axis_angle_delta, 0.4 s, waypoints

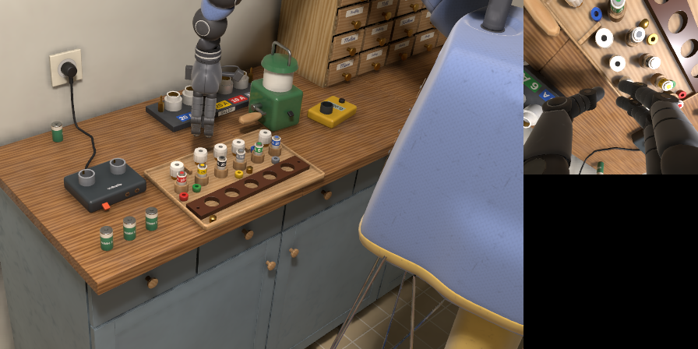R 640 63 954, 0 1 -100, -54 84 0, 20, tips 0 -22 177, 15 22 178, -15 20 178. Camera -200 1221 1817, 41 -71 -57, -83 -55 9

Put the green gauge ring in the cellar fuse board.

position: -6.3 9.6 -0.1; rotation: -0.01 0.00 1.00 31.6; gripper: 2.1; thumb: 0.0 0.0 0.0; index: 0.0 0.0 0.0; middle: 0.0 0.0 0.0
